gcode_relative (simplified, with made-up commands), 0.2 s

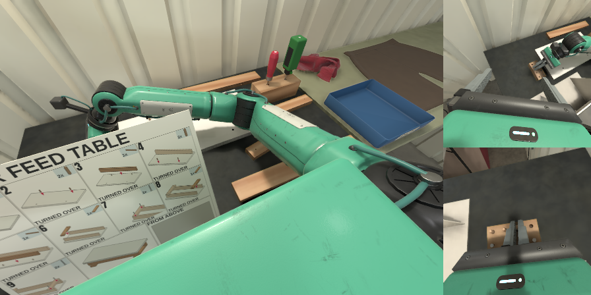R 560 211 47, 1 68 -74, 100 -2 0, 6. L 511 403 295, 57 -41 -71, -58 -81 0, 110. Base. Head -25 55. Camera 119 -28 487, 52 -25 -82, -43 -91 0

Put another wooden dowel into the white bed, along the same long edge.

T1 G91 G1 X0.0 Y0.0 Z0.0 A0.0 B0.0 C0.0 S0.0
